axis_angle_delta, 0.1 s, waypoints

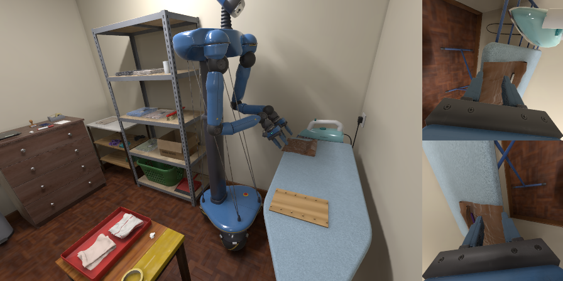R 408 -12 917, 65 1 -76, -76 -2 -65, 40. L 404 153 919, 64 2 -77, 77 2 64, 42. Base. Camera 617 -1171 1476, -50 76 -41, 85 52 -8

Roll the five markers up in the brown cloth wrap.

right position: -0.9 0.0 -0.6; rotation: 0.04 -1.00 0.00 6.9
left position: -0.8 0.0 -0.6; rotation: 0.02 -1.00 0.00 7.5; gripper: 4.5
base: 0.0 0.0 0.0
